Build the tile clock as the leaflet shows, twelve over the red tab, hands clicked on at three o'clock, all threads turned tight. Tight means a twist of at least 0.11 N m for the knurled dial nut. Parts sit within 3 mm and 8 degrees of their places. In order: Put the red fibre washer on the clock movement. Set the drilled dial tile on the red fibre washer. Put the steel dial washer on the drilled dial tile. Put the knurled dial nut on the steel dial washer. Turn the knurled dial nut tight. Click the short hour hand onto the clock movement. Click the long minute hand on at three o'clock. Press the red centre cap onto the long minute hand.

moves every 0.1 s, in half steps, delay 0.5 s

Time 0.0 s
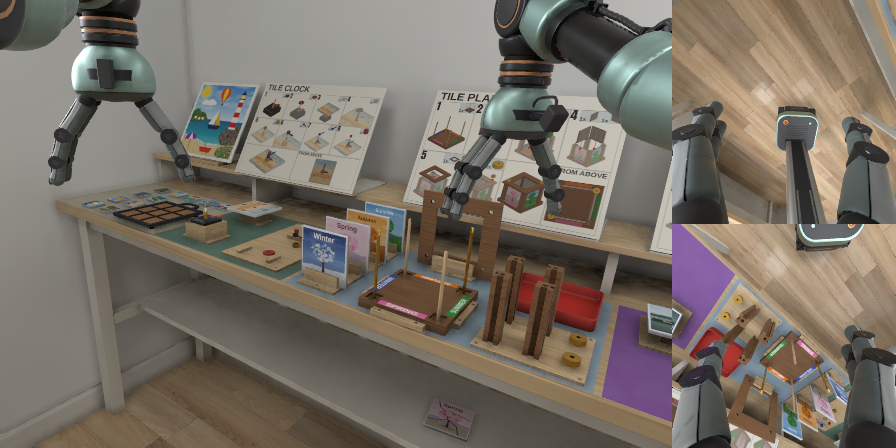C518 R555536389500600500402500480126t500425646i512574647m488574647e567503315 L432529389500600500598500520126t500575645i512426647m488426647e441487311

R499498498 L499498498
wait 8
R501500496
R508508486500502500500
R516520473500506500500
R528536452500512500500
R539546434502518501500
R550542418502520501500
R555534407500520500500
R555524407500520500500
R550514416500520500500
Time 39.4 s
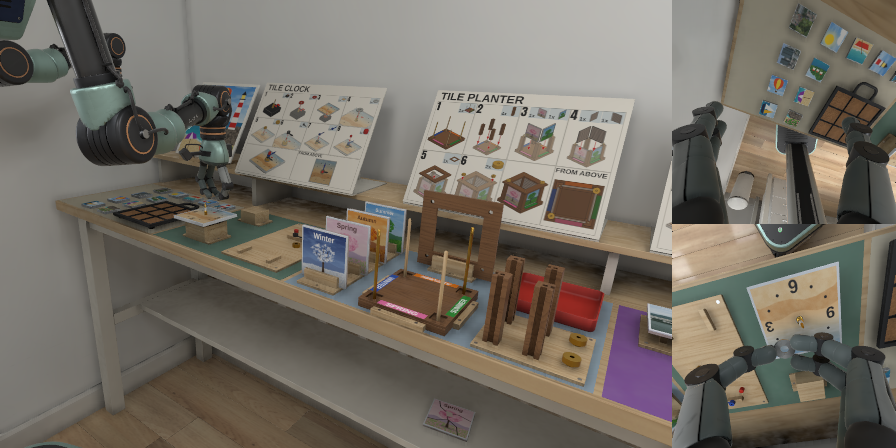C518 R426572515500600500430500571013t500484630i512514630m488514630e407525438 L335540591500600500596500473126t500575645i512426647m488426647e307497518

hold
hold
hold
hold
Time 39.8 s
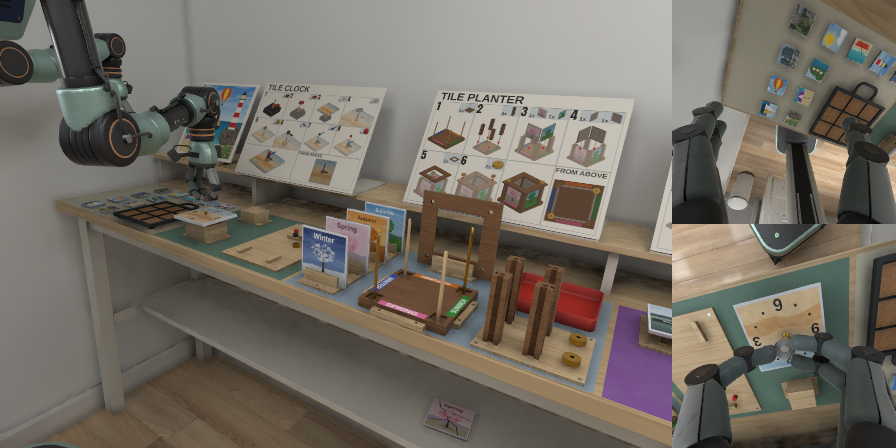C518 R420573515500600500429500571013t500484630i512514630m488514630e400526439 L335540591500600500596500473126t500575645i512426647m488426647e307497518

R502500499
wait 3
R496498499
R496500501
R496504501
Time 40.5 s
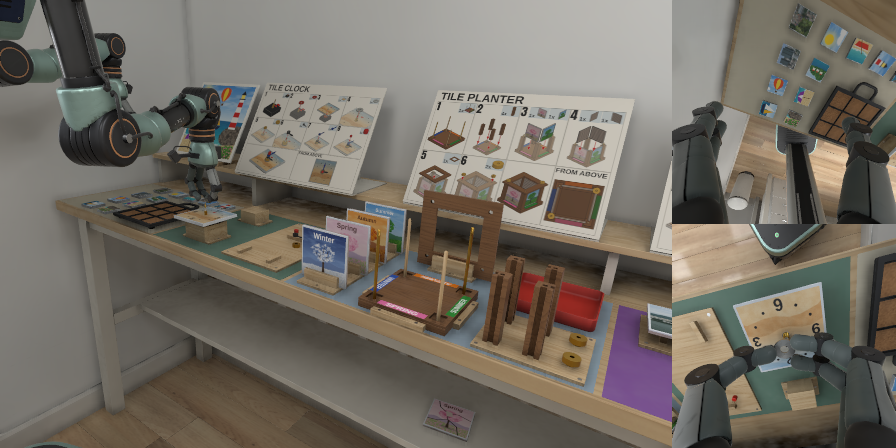C518 R421573515500600500429500571013t500484630i512514630m488514630e400526439 L335540591500600500596500473126t500575645i512426647m488426647e307498518

R498506499
R499508498
R499510498
R498510499
R500510500
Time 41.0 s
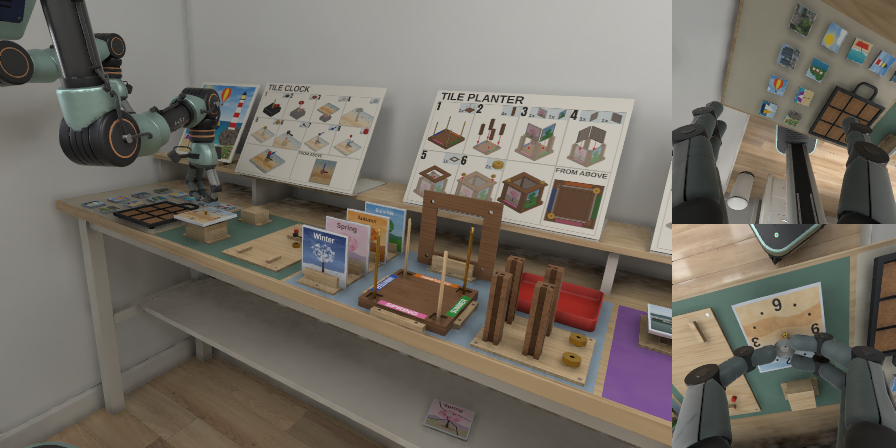C518 R420574515500600500429500571013t500484630i512514630m488514630e400526439 L335540591500600500596500473126t500575645i512426647m488426647e307498518

R501510498
R499510498
R499510498
R499510498
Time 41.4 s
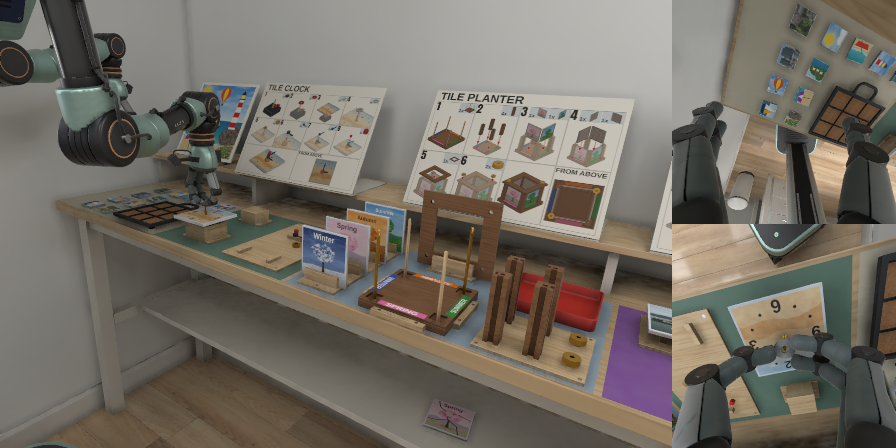C518 R420576515500600500429500571013t500484630i512514630m488514630e399526439 L335540591500600500596500473126t500575645i512426647m488426647e307498518

R499510498
R499508498
R498508499
R500510500
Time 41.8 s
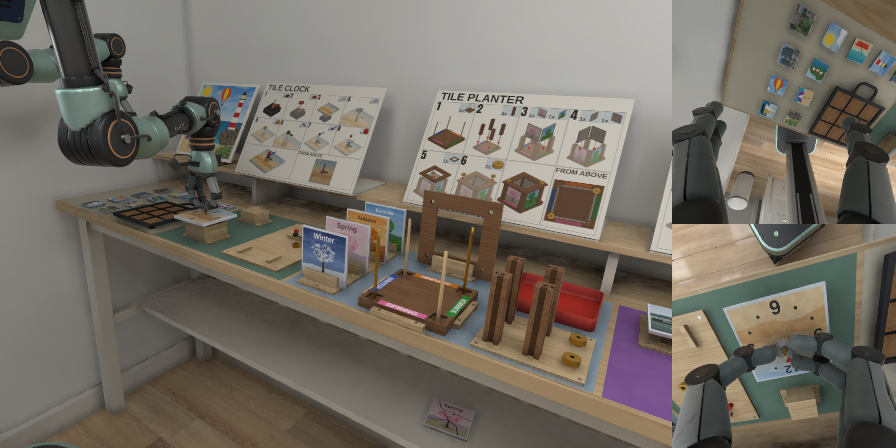C518 R420578515500600500429500571013t500484630i512514630m488514630e399526439 L335540591500600500596500473126t500575645i512426647m488426647e307498518

R500508500t500506496i500496499m500496499
R499504498
R499500498
R499500498
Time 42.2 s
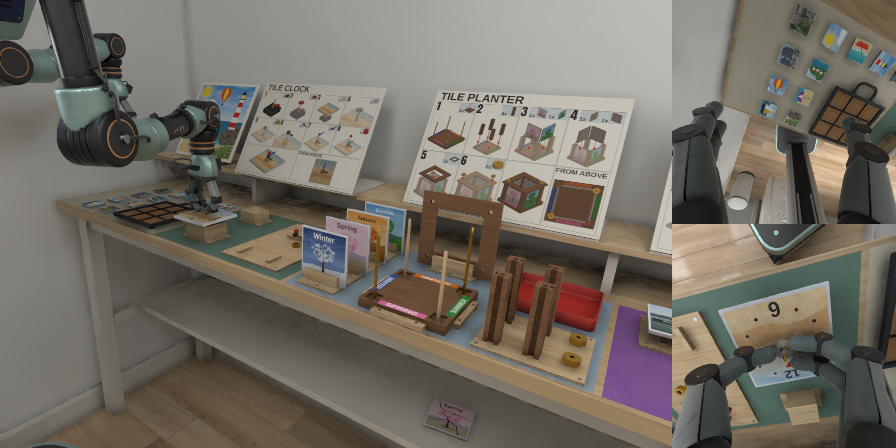C518 R420581515500600500429500571013t500484630i512514630m488514630e399526439 L335540591500600500596500473126t500575645i512426647m488426647e307498518

hold
hold
Rt500503498i500498499m500498499
R499498498t500501500i500499500m500499500
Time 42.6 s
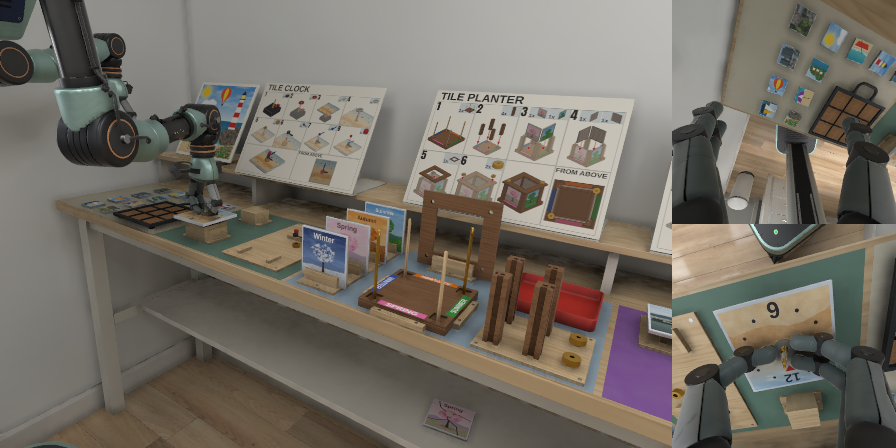C518 R420582516500600500429500571013t500484629i512514631m488514631e399526439 L335540591500600500596500473126t500575645i512426647m488426647e307497518

Rt500498500i500502500m500502500
R499496498t500497500i500503500m500503500
R499484498t500496500i500504500m500504500
R501466498
R509438496t500499500i500502500m500502500
R523418492501498498500
R554418484500496500500
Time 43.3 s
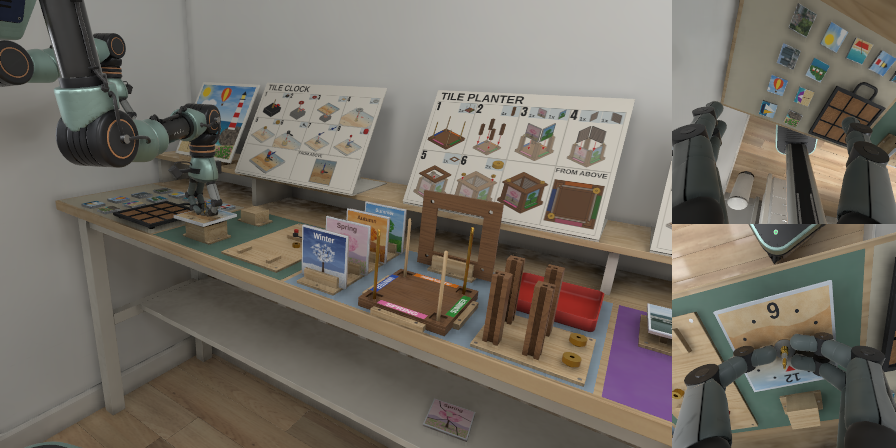C518 R420582515500600500429500571014t500483629i512515631m488515631e399526439 L335540591500600500596500473126t500575645i512426647m488426647e307497518

R584436476500494500500
R607462468500492500500
R612492465499490502500
R614514465499488502500
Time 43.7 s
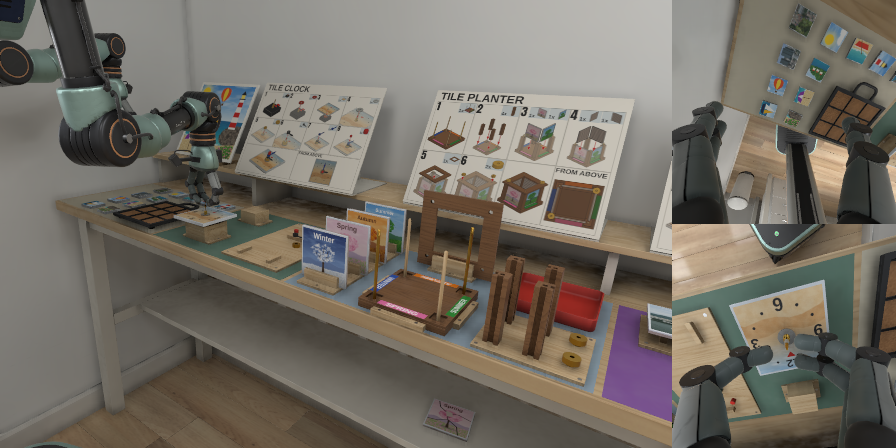C518 R422573515500600500429500571021t500480629i512518631m488518631e400526439 L335540591500600500596500473126t500575645i512426647m488426647e307497518

R609530466500488500500
R602546468501488498500
R600558470501486498500
R586568474500486500500
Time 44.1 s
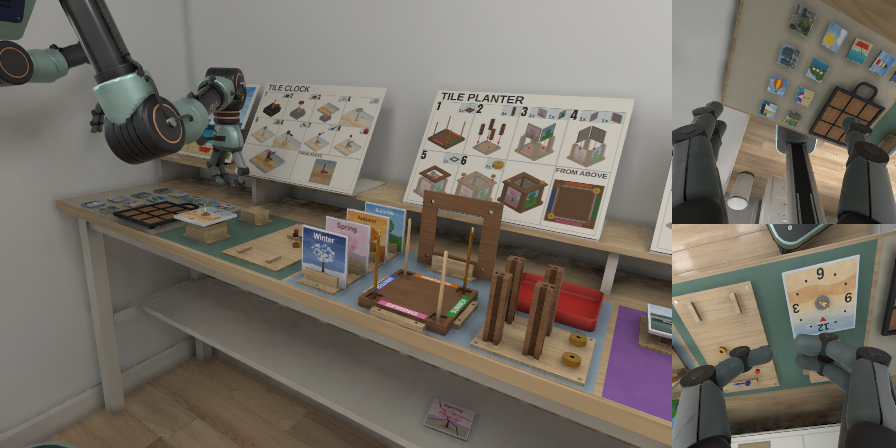C518 R440562510500600501426500567021t500480629i512518631m488518631e421522434 L335540591500600500596500473126t500575645i512426647m488426647e307498518

R572574479500488500500
R550572483501488498500
R528564489502490499500
R510546494502492499500
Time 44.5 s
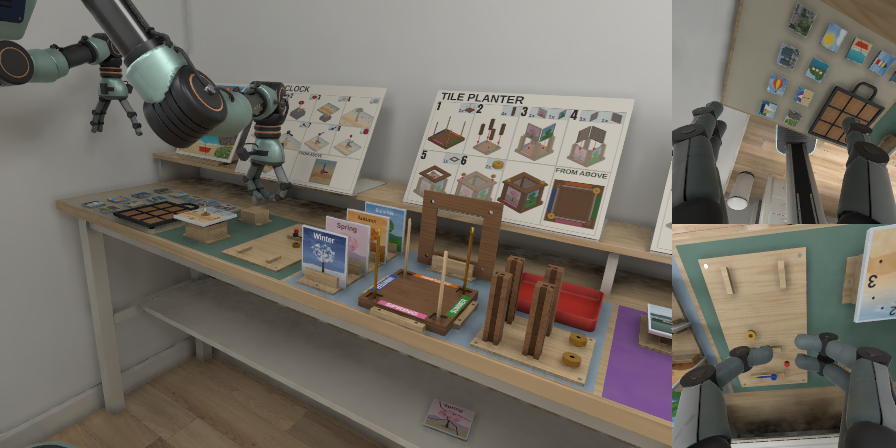C518 R463570503500600500420500560021t500480629i512518631m488518631e440512427 L335540591500600500596500473126t500575645i512426647m488426647e307498518

R501530496501494498500
R498516499
R498506499501500498500
R498500499
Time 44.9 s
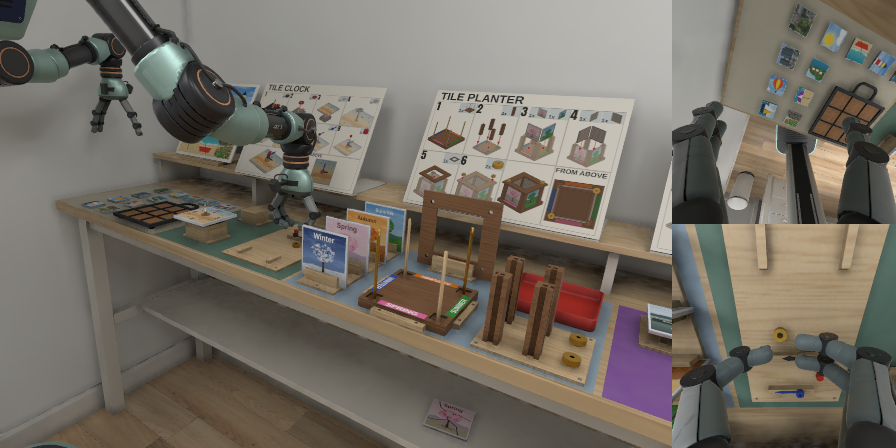C518 R478586499499600500415499552021t500480629i512518631m488518631e443510429 L335540591500600500596500473126t500575645i512426647m488426647e307498518

hold
hold
hold
hold
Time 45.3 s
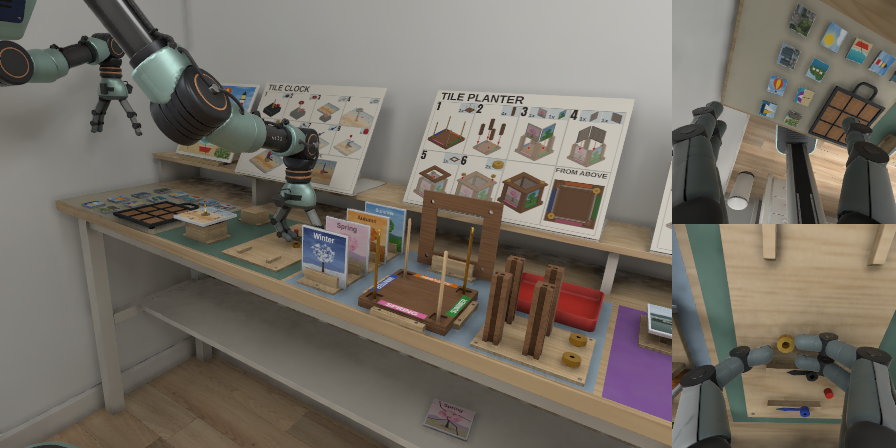C518 R479592499499600500413499550021t500480629i512518631m488518631e441512432 L335540591500600500596500473126t500575645i512426647m488426647e307498518

hold
R495496496
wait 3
R498500499
R496502499
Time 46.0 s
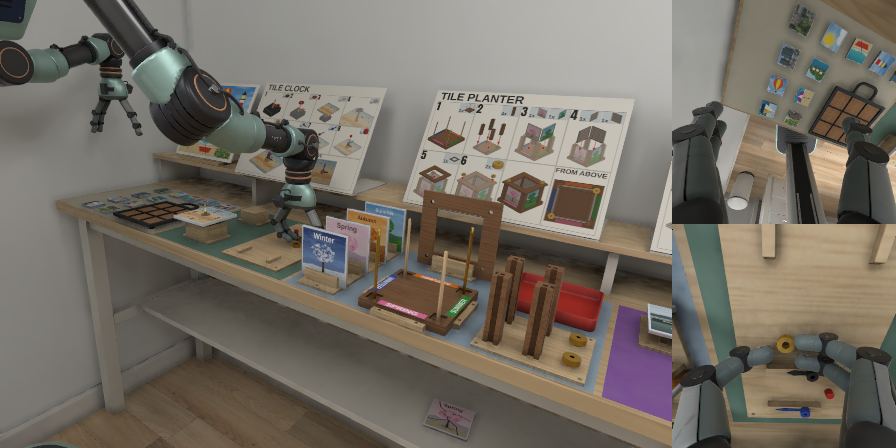C518 R479592499500600500413500550021t500480629i512518631m488518631e440512432 L335540591500600500596500473126t500575645i512426647m488426647e307498518

R495504496
R497504497
R499506498
R498506499
R498506499
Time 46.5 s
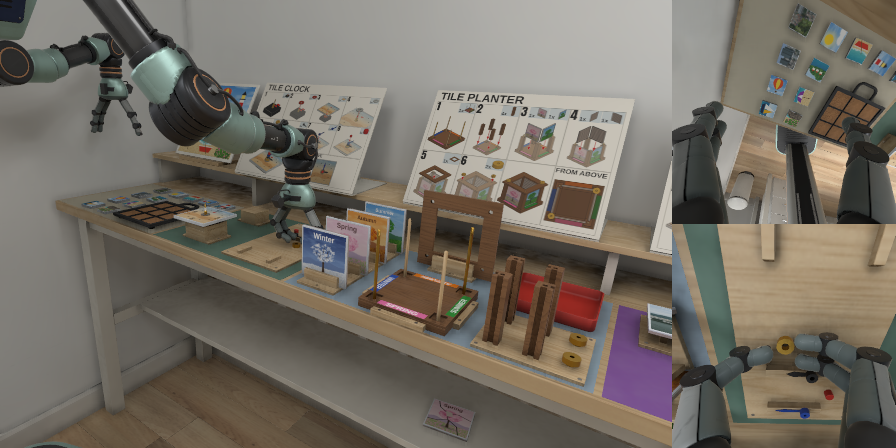C518 R478593499500600500413500550021t500480629i512518631m488518631e440512432 L335540591500600500596500473126t500575645i512426647m488426647e307498518

R498504499
R497502497
R497500497
hold
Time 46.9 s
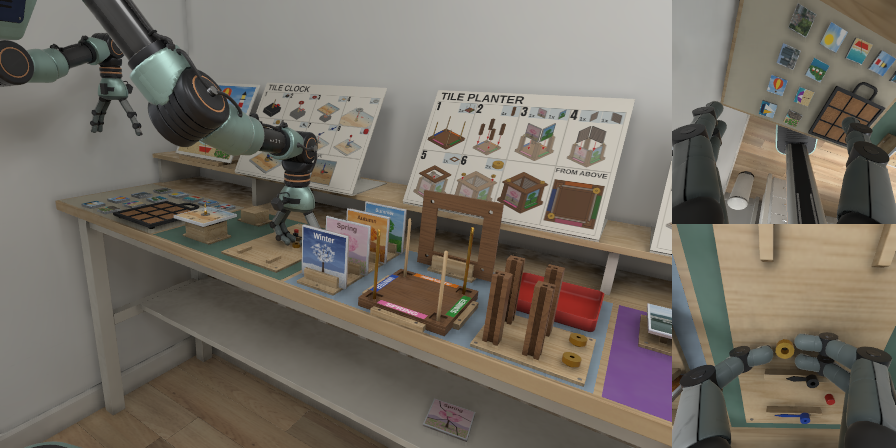C518 R478594498500600500413500550021t500480629i512518631m488518631e440512432 L335540591500600500596500473126t500575645i512426647m488426647e307498518

hold
Rt500506500i500495500m500495500
hold
Ri500495500m500495500
Rt500503500i500495500m500495500
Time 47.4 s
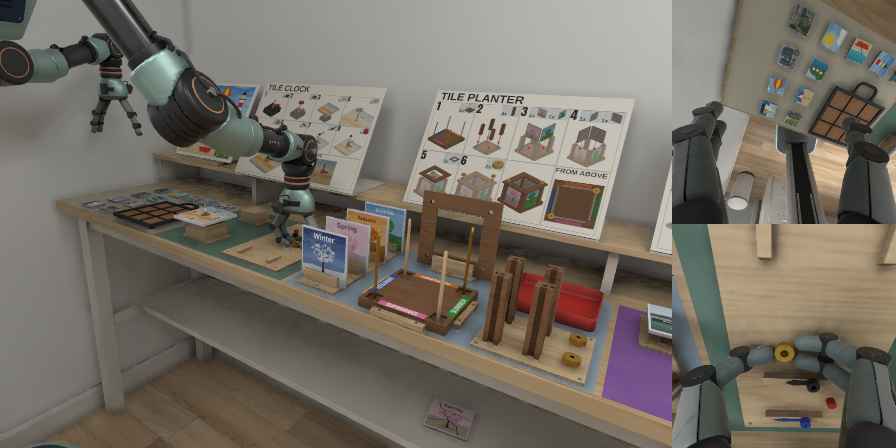C518 R478595499500600500413500550021t500480629i512518631m488518631e439513433 L335540591500600500596500473126t500575645i512426647m488426647e307498518

Rt500498500i500495500m500500499
Rt500499499i500500499m500499499
Rt500502498i500499498m500498498
Rt500505497i500498498m500497498
Rt500503499i500499500m500498500
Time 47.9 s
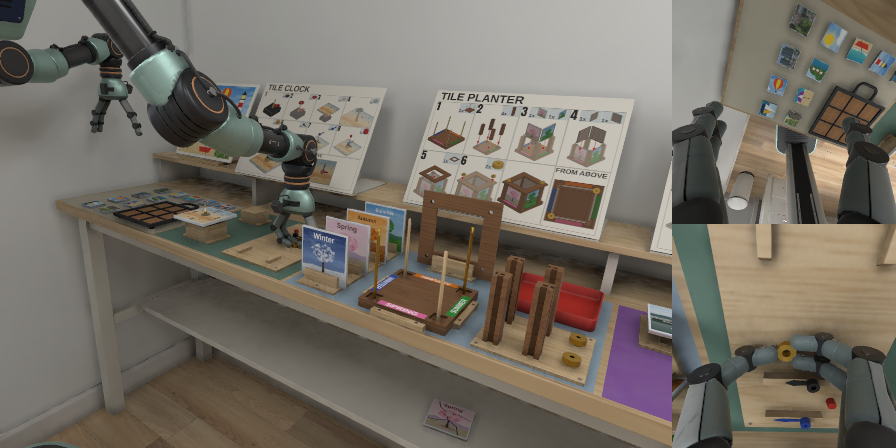C518 R478595499500600500413500550012t500485629i512514631m488515631e439513433 L335540591500600500596500473126t500575645i512426647m488426647e307498518

Ri500498500m500497500
hold
Rt500503499m500497499
Ri500497499
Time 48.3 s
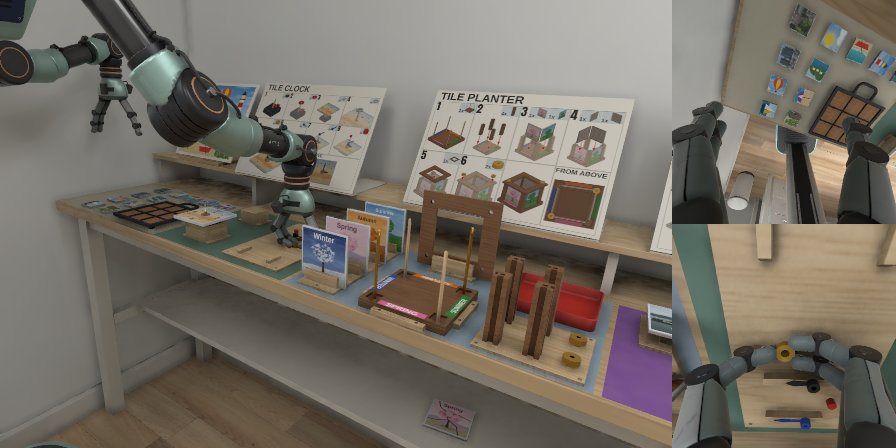C518 R478595498500600500413500550012t500484629i512512630m488514630e439513433 L335540591500600500596500473126t500575645i512426647m488426647e307498518

R496486499
R487472501m500497499
R469454508500492500500
R446444514500480500500
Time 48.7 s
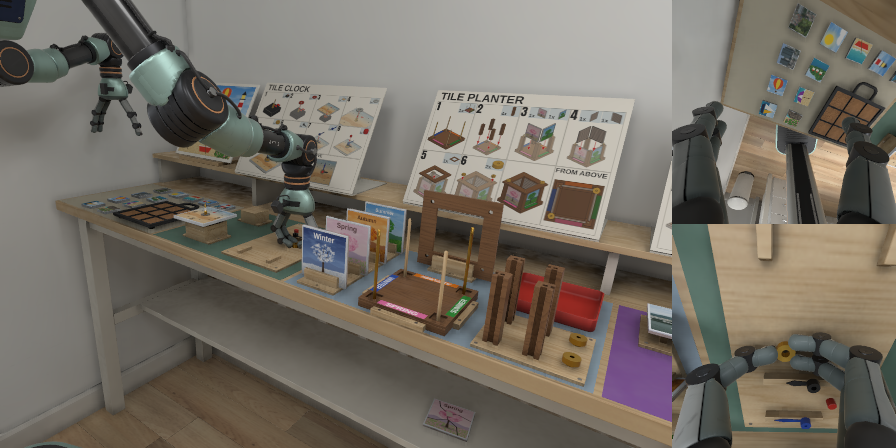C518 R478595499500600500413500550011t500485629i512512630m488513631e439513433 L335540591500600500596500473126t500575645i512426647m488426647e307497518

R424444520500460500500t500504499i500497498m500496498
R408448526500440500500i500496498
R400454530498428499500t500504498
R396458531498420499500
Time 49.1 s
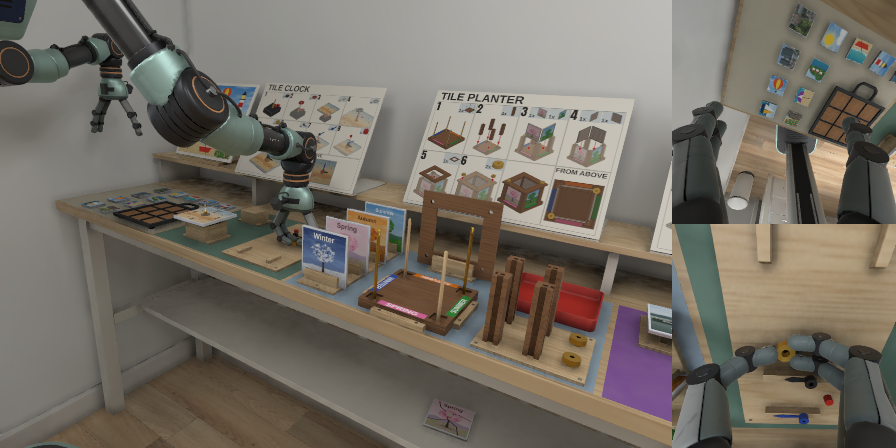C518 R477593499500600500413500550010t500485629i512512631m488513631e440512431 L335540591500600500596500473126t500575645i512426647m488426647e307498518

R393464532500416500500
R396470531500418500500m500495498
R398474530500416500500
R406480526500418500500
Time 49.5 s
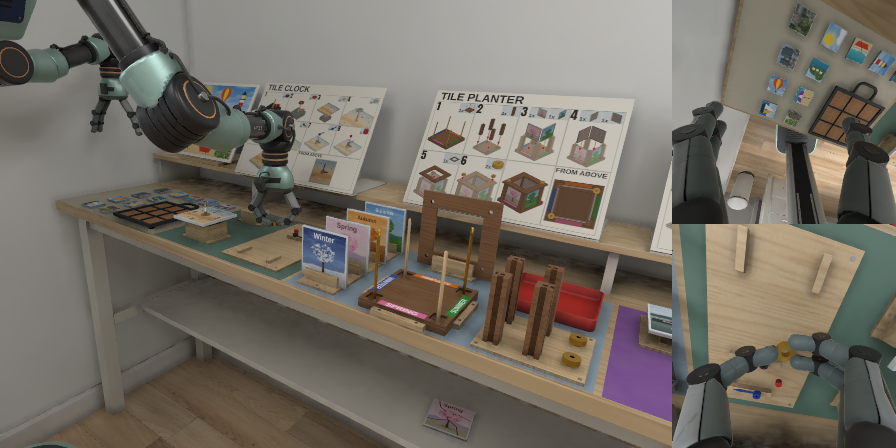C518 R463582503500600501403500524010t500486629i512512631m488513631e436515428 L335540591500600500596500473126t500575645i512426647m488426647e307498518

R419488521500422500500
R437496518500430500500
R457502511500448500500
R476506506500468500500
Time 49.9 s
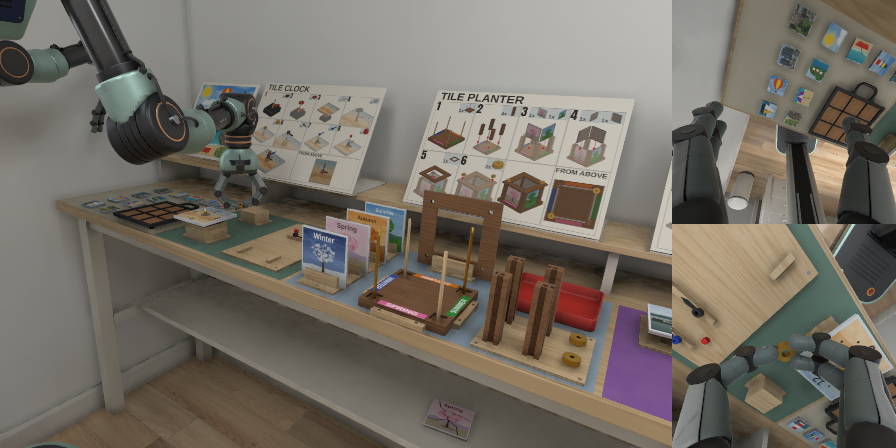C518 R441575510500600500406500465010t500486629i512512631m488513631e421522433 L335540591500600500596500473126t500575645i512426647m488426647e307497518

R489506501499484502500
R496504499
R501502498500500500500
hold
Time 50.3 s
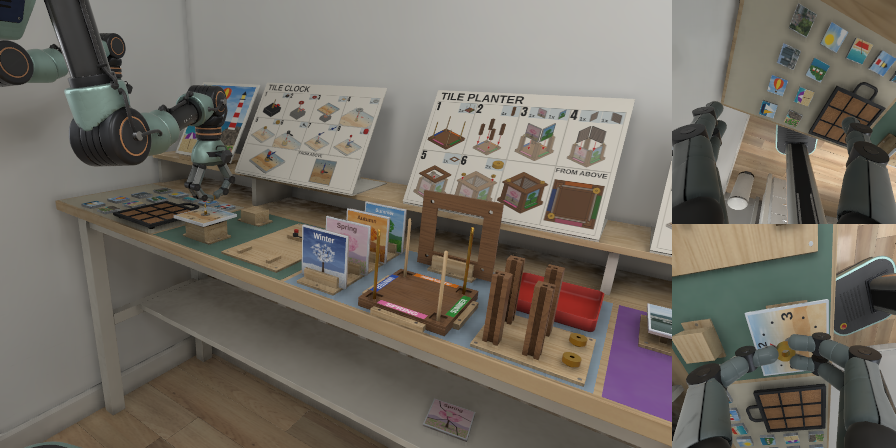C518 R424572515500600500440501420010t500486629i512512631m488513631e403526439 L335540591500600500596500473126t500575645i512426647m488426647e307497518

R499498498
hold
hold
R499500496
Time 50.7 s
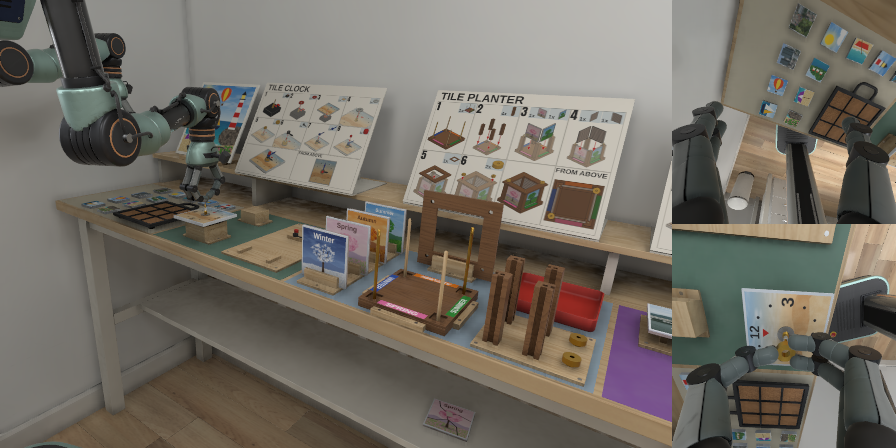C518 R420573516500600500453500412010t500486629i512512631m488513631e400526440 L335540591500600500596500473126t500575645i512426647m488426647e307498518

R499502496
R499504496
R499508498
R499510498
R498508499
R498508499
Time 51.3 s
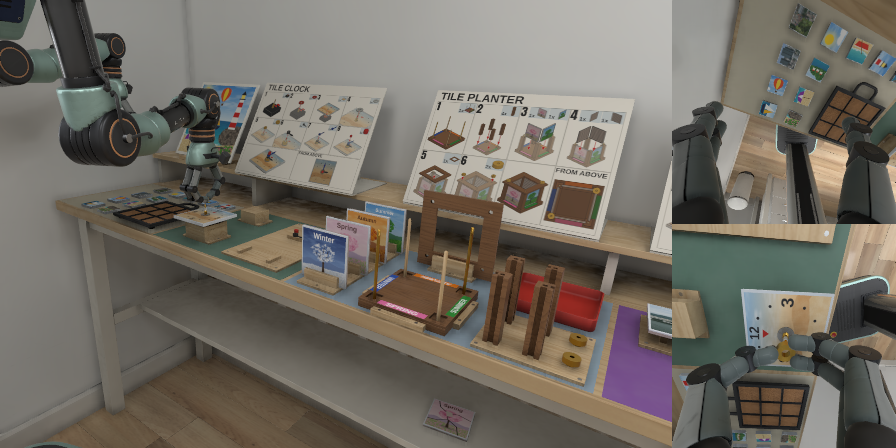C518 R420574516500600500453500412010t500486629i512512631m488513631e400526440 L335540591500600500596500473126t500575645i512426647m488426647e307498518

R500508500
R501510498
R499510498
R499508498
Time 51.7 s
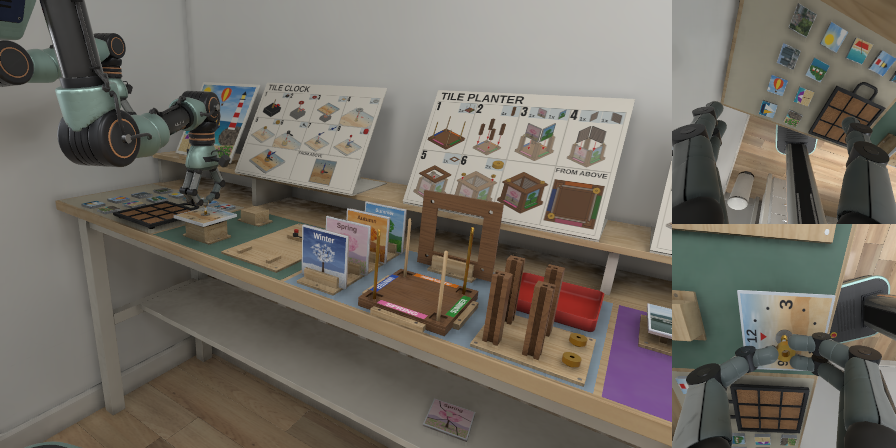C518 R420576516500600500453500412010t500486629i512512631m488513631e399526439 L335540591500600500596500473126t500575645i512426647m488426647e307498518

R499508498
R499510498
R499510498
R498506499
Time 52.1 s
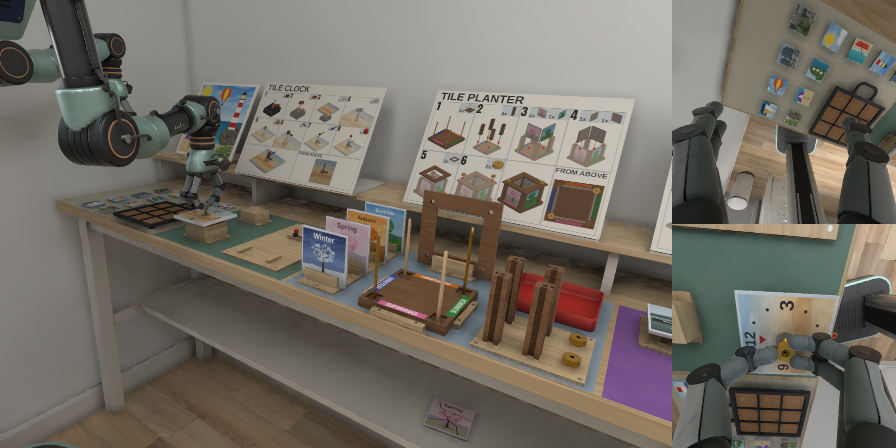C518 R420578516500600500453500412010t500486629i512512631m488513631e399526439 L335540591500600500596500473126t500575645i512426647m488426647e307498518

R499502498
hold
hold
R501498498501526498500t500507497i500494496m500494496
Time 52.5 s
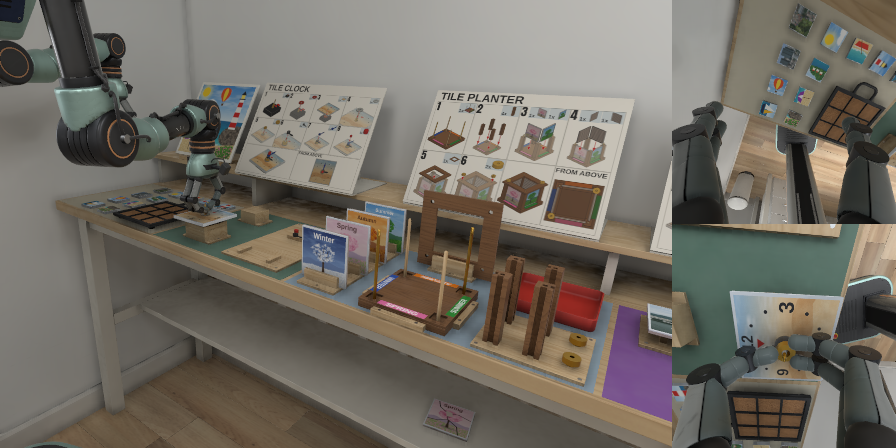C518 R420580516500600500453500412010t500486629i512512631m488513631e399526439 L335540591500600500596500473126t500575645i512426647m488426647e307498518

R501498498501556498500t500508497i500493496m500493496
R499498498500584500500
R499498498500604500500m500492496
R499498498502612501500
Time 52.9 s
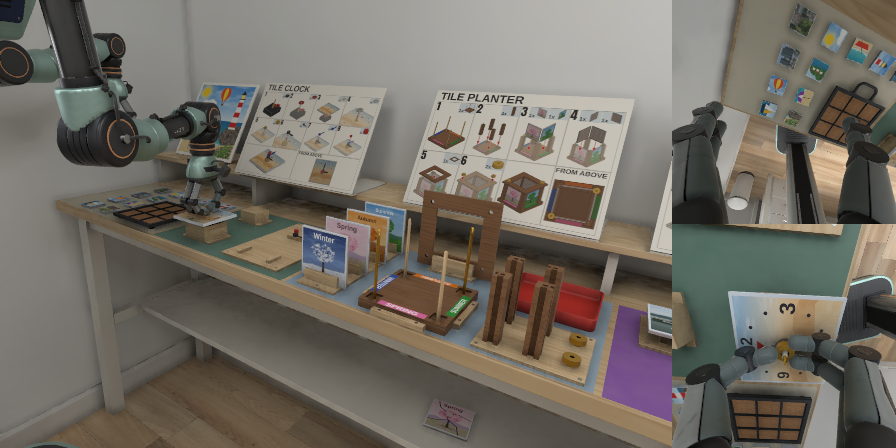C518 R420581516500600500453500412010t500485629i512512630m488513631e399526439 L335540591500600500596500473126t500575645i512426647m488426647e307497518

R499498498502614501500
R499498498500616500500
R499498498500614500500
R497498497500614500500
